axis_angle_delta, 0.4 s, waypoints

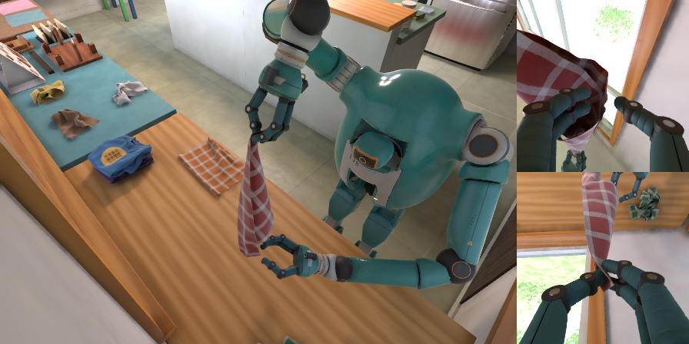R 545 -90 1350, 53 2 -85, -2 100 1, 0, tips 0 -2 142, 12 7 145, -12 5 145. L 581 -20 991, 66 -65 38, 71 71 0, 29, tips 0 23 144, 12 -23 146, -12 -23 146. Base. Camera 868 252 1761, -46 -49 -74, -72 69 0

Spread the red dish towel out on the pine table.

right position: 0.0 0.0 0.0; rotation: 0.42 -0.33 -0.85 0.1; thumb: 0.0 2.0 -1.3; index: 0.0 -1.9 -1.0; middle: 0.0 -1.7 -1.0
left position: 2.0 -2.1 0.9; rotation: -0.21 -0.22 0.95 0.2; gripper: 3.0; thumb: 0.0 0.1 0.2; index: 0.0 0.1 0.1; middle: 0.0 0.1 0.1
